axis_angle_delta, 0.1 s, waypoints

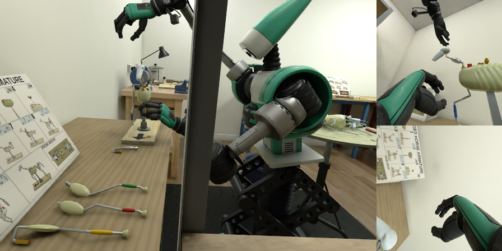R 605 -38 1262, 45 -51 -73, 85 49 19, 30, tips 15 25 125, 24 69 125, 6 69 126, -10 40 66, -21 39 59. L 545 -61 981, 98 -15 -8, -15 -53 -83, 21, tips 15 -29 124, 24 -65 126, 6 -64 125, -10 -40 66, -21 -39 60. Base. Camera 410 889 1190, -5 -96 -26, -100 4 7

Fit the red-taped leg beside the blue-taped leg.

right position: 0.0 0.0 0.0; gripper: 3.0; thumb: 0.0 0.0 0.0; index: 0.1 -0.1 0.1; middle: 0.0 -0.1 0.0; ring: 0.0 0.0 -0.1; little: 0.0 0.0 0.0
left position: 0.0 -0.1 0.1; gripper: 2.2; thumb: 0.0 0.0 0.0; index: 0.0 0.0 0.0; middle: 0.0 0.0 0.0; ring: 0.0 0.0 -0.1; little: 0.0 0.0 0.0
base: 0.0 0.0 0.6
